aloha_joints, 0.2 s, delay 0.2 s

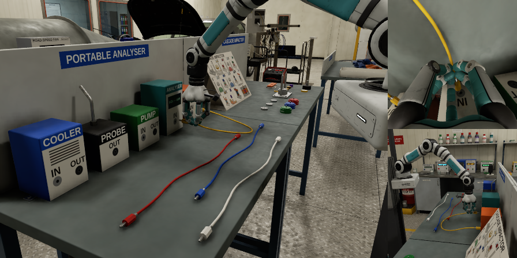R joints 35 55 77 1 45 -39, 590 -368 57, 3 -1 -100, 100 5 3, 8, tips 0 -11 145, 14 -4 146, 6 11 145, -9 7 145, -3 -1 140. Torso joints 800. Base. Camera 404 775 419, 16 -93 -32, -99 -17 0
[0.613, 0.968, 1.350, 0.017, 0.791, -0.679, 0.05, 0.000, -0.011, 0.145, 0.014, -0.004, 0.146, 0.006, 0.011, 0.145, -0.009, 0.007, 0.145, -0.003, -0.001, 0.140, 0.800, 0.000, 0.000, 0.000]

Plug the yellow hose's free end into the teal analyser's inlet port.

[0.606, 1.006, 1.281, 0.009, 0.831, -0.719, 0.00, 0.000, 0.001, 0.138, -0.005, 0.002, 0.133, -0.002, -0.003, 0.135, 0.004, -0.005, 0.133, 0.004, 0.001, 0.135, 0.800, 0.000, 0.000, 0.000]
